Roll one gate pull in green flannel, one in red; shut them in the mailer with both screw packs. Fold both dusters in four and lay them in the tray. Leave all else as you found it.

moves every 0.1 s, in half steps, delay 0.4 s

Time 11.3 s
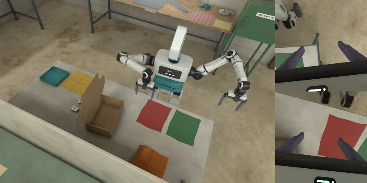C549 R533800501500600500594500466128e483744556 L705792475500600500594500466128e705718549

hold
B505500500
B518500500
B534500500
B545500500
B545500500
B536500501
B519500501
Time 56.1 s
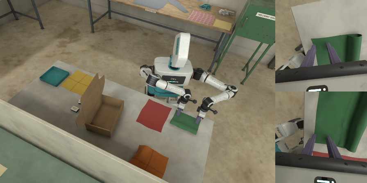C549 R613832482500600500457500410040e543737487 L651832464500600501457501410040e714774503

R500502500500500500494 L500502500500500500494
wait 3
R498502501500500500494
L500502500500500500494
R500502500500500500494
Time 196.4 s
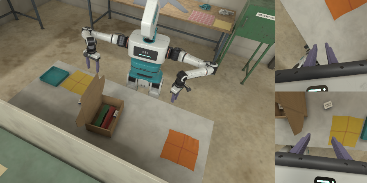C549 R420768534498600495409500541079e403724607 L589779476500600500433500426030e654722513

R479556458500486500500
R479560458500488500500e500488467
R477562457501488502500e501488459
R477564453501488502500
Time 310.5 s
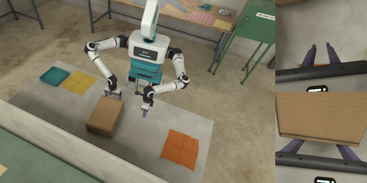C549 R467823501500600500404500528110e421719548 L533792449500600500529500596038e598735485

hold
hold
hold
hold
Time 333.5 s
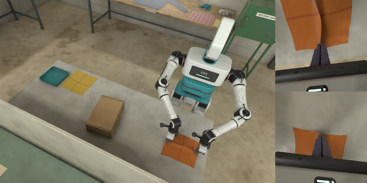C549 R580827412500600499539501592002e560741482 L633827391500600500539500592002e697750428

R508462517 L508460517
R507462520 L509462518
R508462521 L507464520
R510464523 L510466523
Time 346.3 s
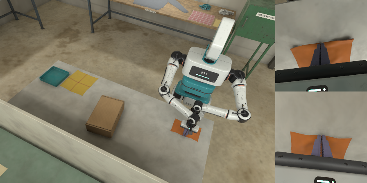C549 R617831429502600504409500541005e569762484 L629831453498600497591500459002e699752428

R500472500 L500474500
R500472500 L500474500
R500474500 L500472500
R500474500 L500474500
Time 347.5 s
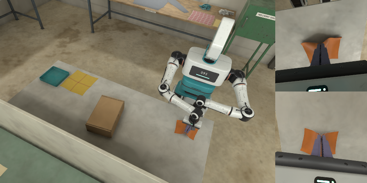C549 R618817429502600504409500541005e567756482 L629817453498600497591500459002e699745427

R499478498 L500480500
R500466500 L498466501
R498458501 L498456501499500498500
R494452499 L497452500
R494452499502500499500 L494452499498500501500
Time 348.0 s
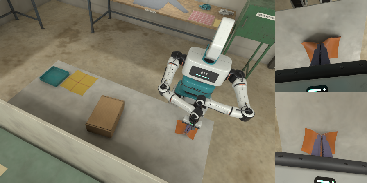C549 R617814429502600504409500541005e567754482 L628814453498600496591500459002e699744426

R494458499e494468495 L493460500
R493468498e494466495 L493466500
R490474500e490470497 L490474500
R487476500500498500500e488476501 L487476500500498500500
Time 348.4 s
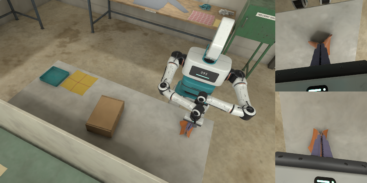C549 R617804429502600504409500541005e566750481 L628804453498600495591500459002e698739426

R481478502e484478505 L481480502
R477480503500498500500e480480507 L475480504500498500500
R474482505502498499500e479486508 L472482506500498500500
R469482506e476476508 L468482507
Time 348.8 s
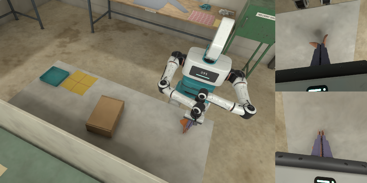C549 R615798428502600505408500540005e564743480 L626798453498600495592500460002e696735426

R465482507500498500500e471472512 L462482506498498501500
R460482507500496500500e469478516 L459482509
R454486509 L454486509500498500500
R450488510 L450488510500498500500
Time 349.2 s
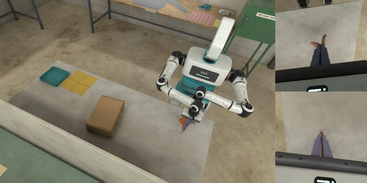C549 R610794429503600505408500539005e560740481 L621794454498600495592500461002e691733427

R447488510501498502500 L446488511
R446488511 L441490512500498503500
R441492512500498500500 L438492514
R438494511502498499500 L435492514498498501500
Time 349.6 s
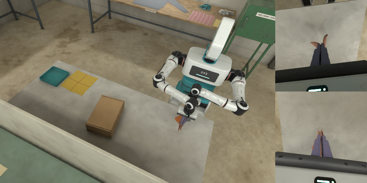C549 R601791431502600505407500538005e553736485 L611791455499600495593499462002e682731429

R440496513502498499500e465478529 L435494514
R444496512500498500500 L441498512498498501500
R456496508 L454500509500498503500
R468500507501498502500 L468500507
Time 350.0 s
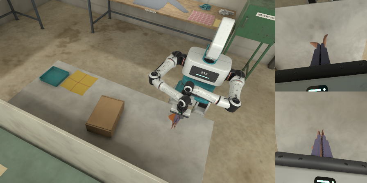C549 R588789433502600505407500536005e546735490 L598789458498600495593500463002e670729433

R482500503 L482500503
hold
hold
hold
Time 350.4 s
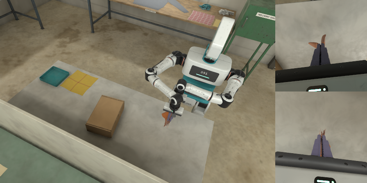C549 R577788436502600506406500535005e539732497 L586788461498600494594500465002e658728441

L500500500
hold
hold
hold
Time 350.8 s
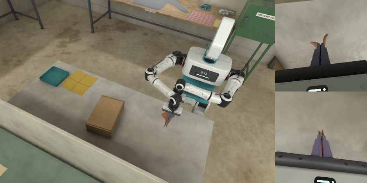C549 R576788436502600506406500535005e538732497 L585788461498600494594500465002e658728441

hold
hold
hold
hold
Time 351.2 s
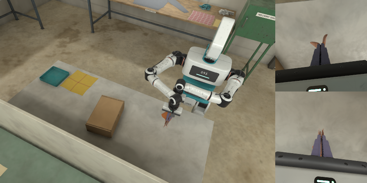C549 R576788436502600506406500535005e538732497 L585788461498600494594500465002e658728441

hold
B500500499
B499500495
B499500488
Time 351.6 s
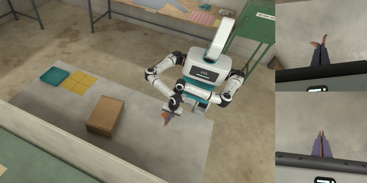C549 R576788436502600506406500535005e538732497 L585788461498600494594500465002e658728441

B498500481
B498500474
R498500501 L498500501 B497500468
B497500462
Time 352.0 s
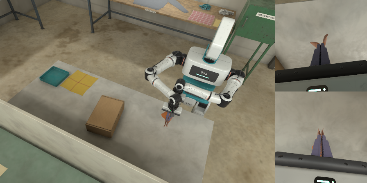C549 R574788438502600506407499536005e538732499 L584788462498600494593500463002e656728442

B496500456
B496500450
B495500445
R498500501 B494501440
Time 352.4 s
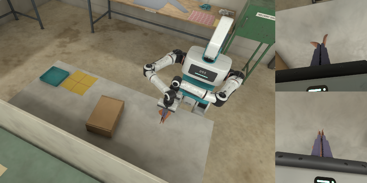C549 R567788445502600506410500544005e536732507 L579788469497600495590500456002e650728442

B494501435
R501500502500502500500 B494500431
R500500500 L500500503 B494500428
B493501425
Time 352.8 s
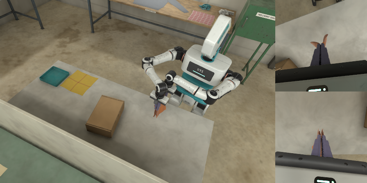C549 R554788462503600505418500557005e533732527 L569788483496600495582500443002e637728446

B493501422
B493500419
B493500417
B492501416
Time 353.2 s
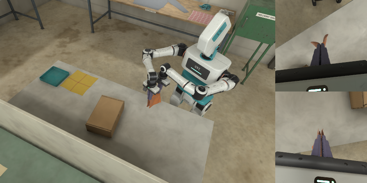C549 R541788488505600504432500574005e535732555 L561788506496600496568500426002e619728454

B492501416
B493501416
B493500417
B493500418
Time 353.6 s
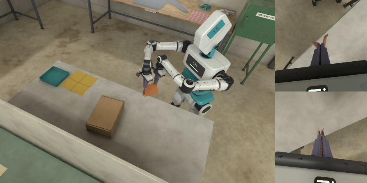C549 R534788520506600503453500588005e544732586 L557788533495600497547500412002e601728468

B493500419
B493501421
B493501424
B493501427
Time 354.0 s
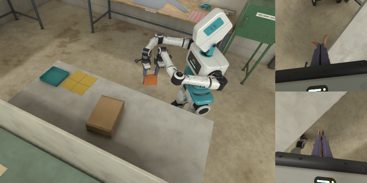C549 R535788554506600502476500597005e562732616 L561788560494600498524500403002e587728487

B494500430
B494500434
B495500439
L499500498 B495500444
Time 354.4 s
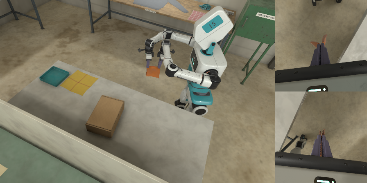C549 R543788584506600500500500600005e585732638 L570788584494600500500500400002e578728507

B495500450
B496500455
B497501461
R499500498 B497501467
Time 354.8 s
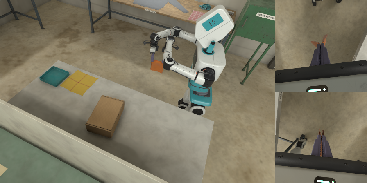C549 R557788610506600499522500598005e613732655 L583788604494600501478500402002e574728529

L499500498 B497500473
B498499480
B499500486
R497500500 L497500500 B500500493
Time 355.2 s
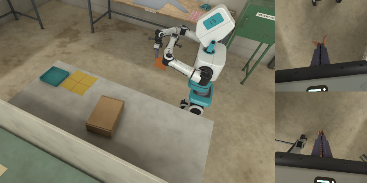C549 R566788621506600498532500595005e625732660 L592788612494600502468500405002e574728538

B501500498
B504500501
B508500500
B512500500
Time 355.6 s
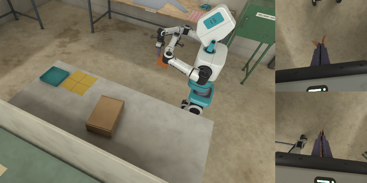C549 R572788627506600498538500593005e633732662 L596788617494600502462500407002e575728544

B516500500
B520500500
B524500500
B527500500
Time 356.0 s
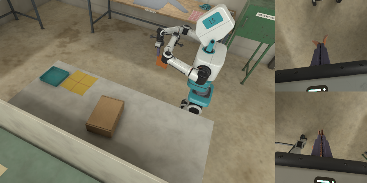C549 R569788627506600498538500593005e632732663 L594788617494600503462500407002e573728545

B531500500
B535500500
B538500500
B542500500
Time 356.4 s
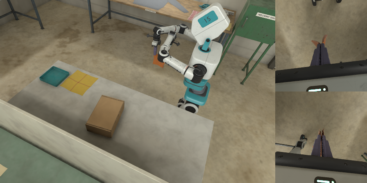C549 R561788631506600498538500593005e624732666 L585788621494600502462500407002e566728548

B545500500
B548500500
B551500499
B554500499
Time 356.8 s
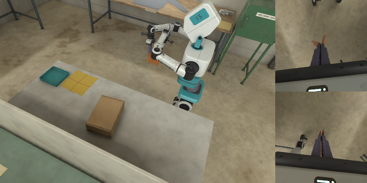C549 R547788638506600498538500593005e610732673 L571788628494600502462500407002e552728555

B557500500
B559500500
B561500500
B564500500
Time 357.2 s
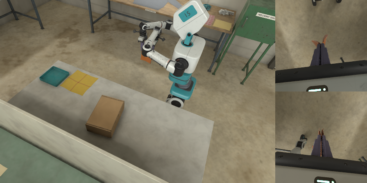C549 R527788647506600498538500593005e592732681 L552788637494600502462500407002e533728564

B566500500
B568500500
B570500500
B571500500
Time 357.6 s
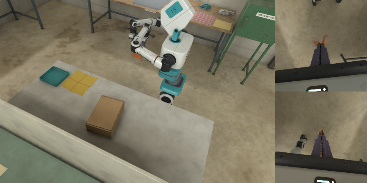C549 R503788658506600498538500593005e568732692 L528788648494600502462500407002e510728574

B572500500
B573500500
B574500500
B575500500
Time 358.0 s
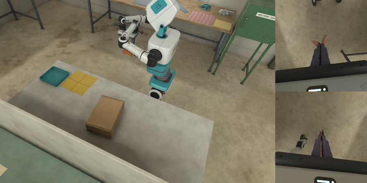C549 R476788671506600498538500593005e541732705 L500788661494600502462500407002e483728587

B575500500
B576500500
B576500500
B575500500
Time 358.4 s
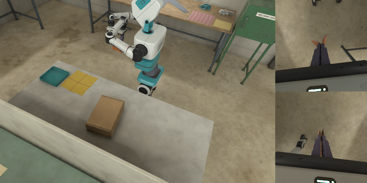C549 R447788684506600498538500593005e512732718 L471788674494600502462500407002e454728601

B575500500
L502500499 B574500499
B573500499
B573500500
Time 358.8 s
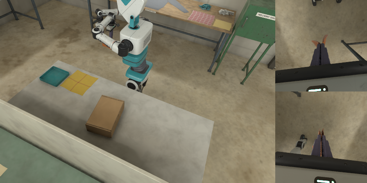C549 R413788700506600498538500593005e475732736 L437788690494600502462500407002e416728618

B572500500
B570500500
B568500500
B566500500
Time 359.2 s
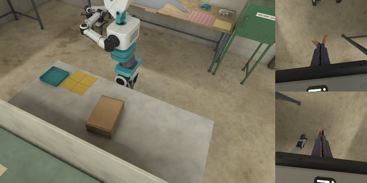C549 R383788714506600498538500593005e445732750 L408788704494600502462500407002e387728632

B564500500
B562500500
B560500500
B558500500
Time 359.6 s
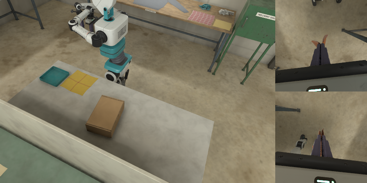C549 R359788725506600498538500593005e425732759 L384788715494600502462500407002e366728641

B555500500
B552500500
B549500500
B546500500
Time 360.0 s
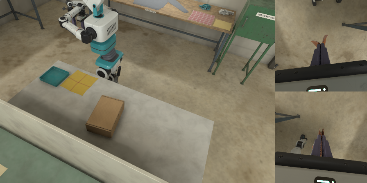C549 R335788737506600498538500593005e400732771 L359788726494600502462500407002e341728653

B542500500
B539500500
B536500500
B532500500
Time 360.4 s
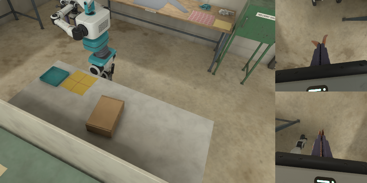C549 R312788747506600498538500593005e374732783 L337788737494600502462500407002e315728665

B528500500
B525500500
B521500500
B517500500
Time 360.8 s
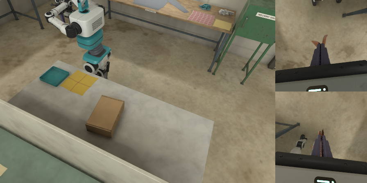C549 R299788753506600498538500593005e363732788 L324788743494600502462500407002e304728670

B513500500
B509500500
B505500500
hold
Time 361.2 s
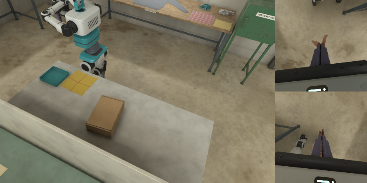C549 R290788758506600498538500593005e353732793 L314788747494600502462500407002e294728675

B501500505
B501500511
B502500519
B502500525
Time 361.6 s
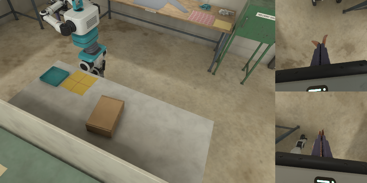C549 R287788759506600498538500593005e349732795 L311788749494600502462500407002e290728677

R499500498 B503500532
L499500498 B503500538
R499500498500498500500 L499500498 B503500544
R499500498 B504500550
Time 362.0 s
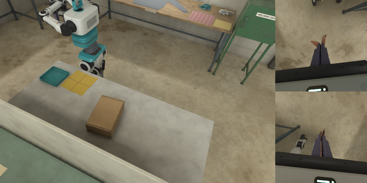C549 R282788754506600498533500594005e342732793 L307788745494600502467500406002e290728672

B505500556
L499500498499498498500 B505500560
B505501565
B505501569
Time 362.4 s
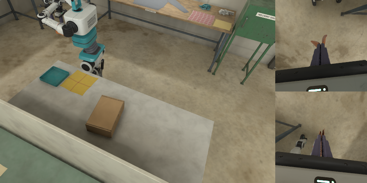C549 R273788742506600499521500598005e331732788 L299788736494600501478500403002e290728663

R500500497 B505500573
B506500576
R500500500 B506500578
B506501580
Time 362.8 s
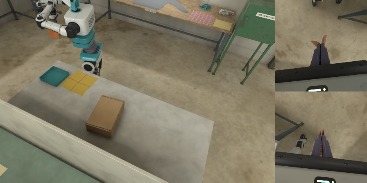C549 R259788716507600500500500600005e304732772 L286788716495600500500500400002e293728642

B507501583
B507500584
R499500498498500501500 B506500584
L500500500498500501500 B506501584
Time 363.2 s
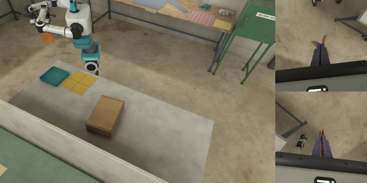C549 R252788690506600502480500598005e286732757 L278788696495600499521500402002e299728626

B507501583
B507500582
B506500580
B506500578
